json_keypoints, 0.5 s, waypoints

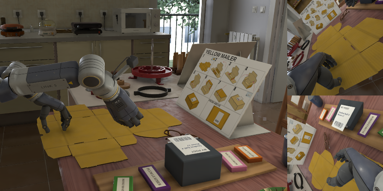R 700 -177 902, 45 83 -32, 38 -50 -78, 67, tips 15 6 124, 21 88 126, 4 88 125, -12 89 121, -28 91 109. L 476 18 777, 0 0 -100, -100 -6 0, 43, tips 15 -19 124, 21 -76 125, 4 -78 125, -12 -78 122, -28 -80 109. Base. Camera 391 -1042 1219, 36 89 -30, 93 -37 1
{"right": {"points": [645.7, -277.6, 940.2, 683.1, -155.6, 936.2, 716.6, -199.3, 868.5], "thumb": [15.3, 5.7, 124.3], "index": [20.9, 87.8, 125.6], "middle": [4.2, 88.1, 125.2], "ring": [-12.1, 88.8, 121.5], "little": [-27.9, 90.9, 108.7]}, "left": {"points": [476.2, 18.5, 896.7, 444.9, 16.3, 776.6, 507.8, 20.2, 776.7], "thumb": [15.3, -19.2, 123.9], "index": [20.6, -76.4, 124.9], "middle": [3.7, -78.2, 124.9], "ring": [-12.2, -78.0, 121.6], "little": [-27.8, -79.9, 109.2]}, "base": [0.0, 0.0, 0.000]}

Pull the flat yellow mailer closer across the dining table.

{"right": {"points": [646.1, -277.8, 940.1, 683.5, -155.7, 936.1, 717.0, -199.5, 868.2], "thumb": [15.4, 5.5, 124.2], "index": [20.8, 87.6, 125.6], "middle": [4.2, 87.9, 125.2], "ring": [-12.1, 88.6, 121.5], "little": [-27.9, 91.3, 108.4]}, "left": {"points": [585.1, 18.0, 903.1, 545.2, 15.9, 783.1, 625.2, 20.2, 783.1], "thumb": [15.1, -8.9, 124.2], "index": [20.7, -84.8, 125.1], "middle": [3.7, -84.4, 125.0], "ring": [-12.2, -84.8, 121.6], "little": [-27.5, -85.9, 109.3]}, "base": [0.1, 0.0, 0.000]}
